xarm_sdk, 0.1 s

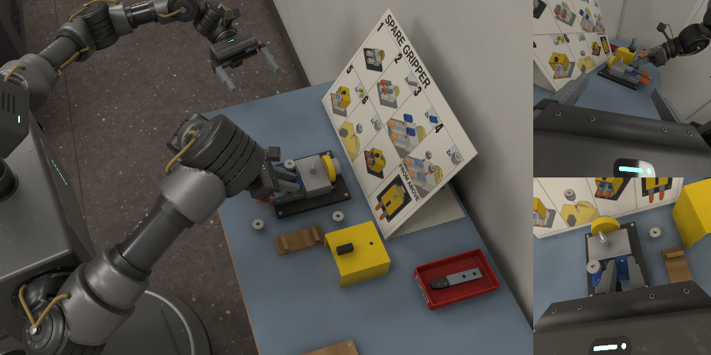R 572 -54 71, 71 -11 -69, -16 -99 0, 21. L 612 224 122, 10 -99 -12, -99 -10 5, 110. Base. Camera 263 -701 1190, 20 51 -84, 90 -43 -5
right.set_servo_cartesian([572.2, -53.5, 71.0, -179.9, -46.0, -9.2])
right.set_gripper_position(159)
left.set_servo_cartesian([612.3, 223.6, 121.6, 159.1, -82.5, -63.3])
left.set_gripper_position(850)
base.move(0.0, 0.0, 0.0)

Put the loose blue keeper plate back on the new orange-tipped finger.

right.set_servo_cartesian([572.4, -53.4, 65.8, -180.0, -46.0, -9.1])
right.set_gripper_position(0)
left.set_servo_cartesian([612.4, 223.7, 121.5, 159.1, -82.5, -63.4])
base.move(-0.1, 0.0, 0.0)
